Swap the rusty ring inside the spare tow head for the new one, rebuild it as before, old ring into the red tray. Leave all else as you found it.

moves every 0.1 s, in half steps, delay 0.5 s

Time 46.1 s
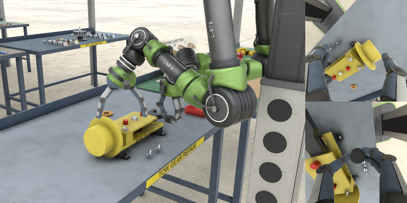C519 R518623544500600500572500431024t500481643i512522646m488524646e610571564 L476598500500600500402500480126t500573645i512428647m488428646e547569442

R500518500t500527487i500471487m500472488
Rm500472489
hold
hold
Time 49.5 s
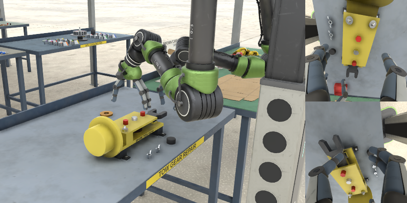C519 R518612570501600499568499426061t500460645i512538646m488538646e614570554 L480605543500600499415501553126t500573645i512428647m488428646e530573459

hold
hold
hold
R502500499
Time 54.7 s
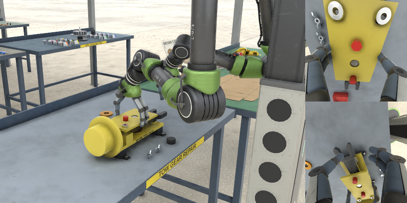C519 R517611577501600500566500425061t500460645i512538646m488538646e613570552 L480619543500600500416500555104t500559645i512438647m488438647e532573456

hold
hold
hold
Rt500496500i500504500m500504500 L503476498
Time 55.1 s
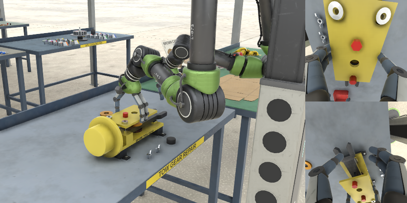C519 R517611577501600500566500425061t500460645i512538646m488538646e613570552 L480616543500600500416500555104t500559645i512438647m488438647e531573456

L503462498
Rm500504500 L502440499
L502424499
L497416499
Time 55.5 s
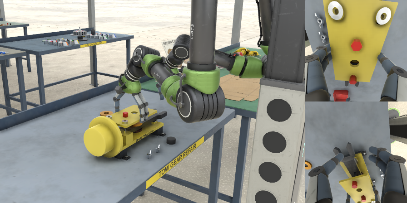C519 R517611577501600500566500425061t500460645i512538646m488538646e613570552 L479616543500600500416500555104t500559645i512438647m488438647e531573456

L489420497500498500500
L466440492500494500500
L439460486500490500500
L410476484500486500500
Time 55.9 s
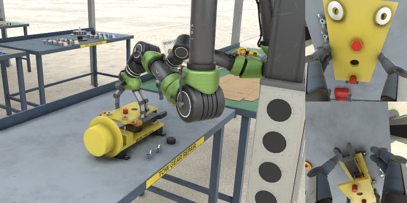C519 R517611577501600500566500425068t500457645i512542646m488542646e613570552 L480610543500600500416499555104t500559645i512438647m488438647e531573457

L390486480500484500500
L377490478500482500500
R501500497 L373492476500482500500
R492500491500498500500 L372490474501482502500
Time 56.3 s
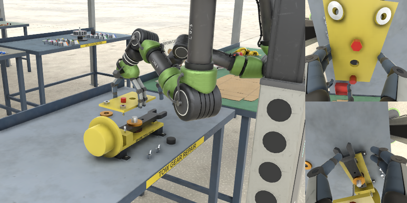C519 R517611578501600500566500425068t500457645i512542646m488542646e613570552 L475600543500600500415499553104t500559645i512438647m488438647e529574461

R480502481500494500500 L372490474501482502500
R462502466500490500500 L372488474501482502500
R445504453500486500500 L373488476501482502500
R429506441500482500500 L374488478499482503500
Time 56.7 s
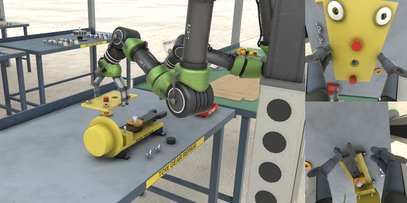C519 R517611578501600500566500425068t500457645i512542646m488542646e613570552 L457600540500600500411500545104t500559645i512438647m488438647e524573468

R420508433500480500500 L380488479499482503500
R414508427500478500500 L401488481498486501500
R413506425498478501500 L425488485501488502500
R418506429499480503500 L457488490
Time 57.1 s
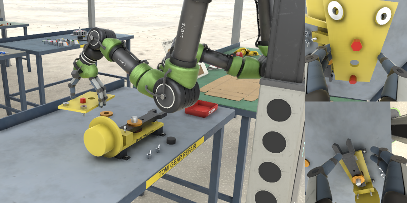C519 R512612574501600500569499428068t500457645i512542646m488542646e609571554 L436600536500600501407500536104t500559645i512438647m488438647e514572475

R427504438499482503500 L481486495501496502500
R444504451499486503500
R460502463498488501500 L503486501
R478502478
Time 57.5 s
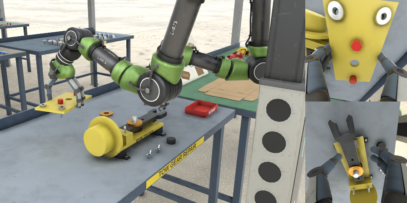C519 R498614563501600501577499436068t500457645i512542646m488542646e597573556 L419601533500600500404500528104t500559645i512438647m488438647e504569480

hold
R498498497
R502498499
hold
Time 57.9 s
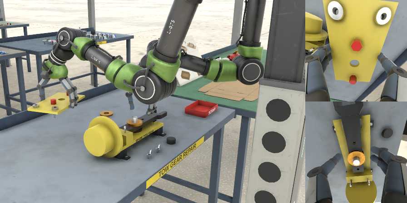C519 R488615554501600500582500443068t500457645i512542646m488542646e587574555 L416600532500600500403500526104t500559645i512438647m488438647e502568481

hold
hold
hold
hold
hold
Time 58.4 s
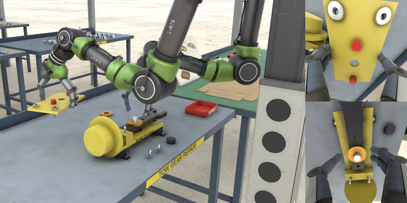C519 R486615553501600500583499445068t500457645i512542646m488542646e585573555 L416600533500600500403500526104t500559645i512438647m488438647e502568481

hold
R505498501 L505486501
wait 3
L504488500
hold
hold
R498504488
R491514475501500502500
R488528470
R489542476
R494544485
R498542492
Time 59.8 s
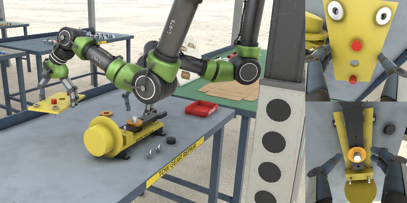C519 R486615553501600500583499445068t500457645i512542646m488542646e585573555 L416600533500600500403500526104t500559645i512438647m488438647e502568481

R502528496
hold
hold
hold
